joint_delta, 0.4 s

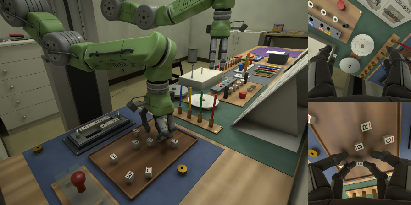R joints -26 14 23 60 138 121 -6, 511 15 837, 0 0 -100, -99 16 0, 46, tips 18 -31 131, 18 31 130, -18 15 148, -18 -16 149. L joints 23 -15 81 48 118 150 -140, 466 364 995, 0 0 -100, 57 -82 0, 126, tips 18 74 147, 18 -74 147, -18 -74 147, -18 74 147. Torso joints 773. Base. Camera 842 -270 1172, -69 57 -45, 65 76 -3

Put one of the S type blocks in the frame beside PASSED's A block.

R501498505502496507495501t500500499i500500500m500494498r500506498 B500500500
